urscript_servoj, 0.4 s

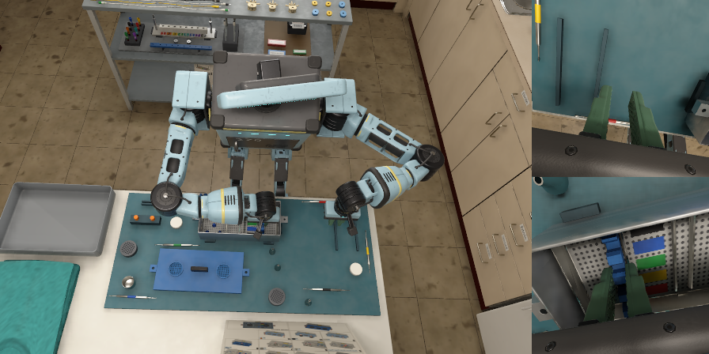R joints 104 13 -95 109 83 -86 96, 360 12 57, -9 0 -100, 0 -100 0, 13. L joints 109 62 -79 129 91 -96 66, 390 263 164, 0 -1 -100, -2 -100 1, 21. Torso joints 420. Base. Camera 878 -38 1358, -48 4 -88, -2 100 5
servoj([1.8229, 0.2224, -1.6536, 1.8974, 1.4405, -1.5015, 1.6797]) # right
rq_move(225) # right
servoj([1.9087, 1.0855, -1.3836, 2.2519, 1.5943, -1.6690, 1.1475]) # left
rq_move(207) # left
set_torso([0.420])
set_base([0.000, 0.000, 0.0000])

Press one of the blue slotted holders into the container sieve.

servoj([1.8076, 0.2225, -1.6708, 1.8909, 1.4015, -1.4864, 1.6777]) # right
rq_move(255) # right
set_base([0.000, 0.000, -0.0001])
